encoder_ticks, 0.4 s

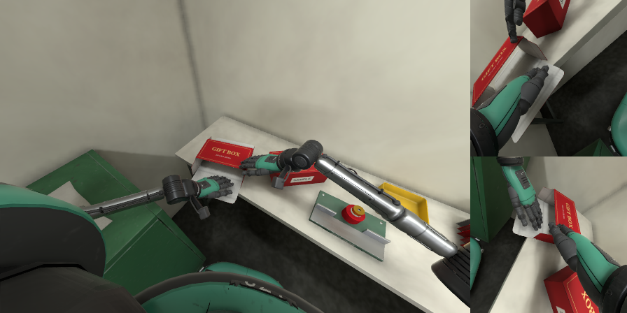R joints 47 31 -63 104 54 -64 -4, 430 13 862, -2 -6 -100, 43 90 -6, 30, tips 55 104 74, 27 144 97, 5 154 101, -17 145 97, -40 123 86. L joints 0 61 -37 124 27 -46 28, 347 188 775, -4 2 -100, -89 46 4, 29, tips 55 -104 74, 27 -144 97, 3 -151 104, -18 -145 97, -40 -123 86. Torso joints 301. Base. Head 15 45. Camera 107 22 1354, 63 19 -75, 26 -96 -2
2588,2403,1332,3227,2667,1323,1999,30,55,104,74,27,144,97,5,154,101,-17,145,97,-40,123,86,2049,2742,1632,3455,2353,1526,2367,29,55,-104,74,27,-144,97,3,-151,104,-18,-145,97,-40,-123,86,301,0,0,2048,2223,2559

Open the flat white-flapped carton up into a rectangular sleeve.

2588,2431,1336,3230,2705,1318,1949,28,55,104,74,26,144,97,5,149,106,-17,145,97,-40,123,85,2059,2690,1608,3466,2318,1450,2387,15,55,-104,74,27,-144,96,16,-144,110,-18,-145,97,-40,-123,85,301,0,0,2048,2222,2559
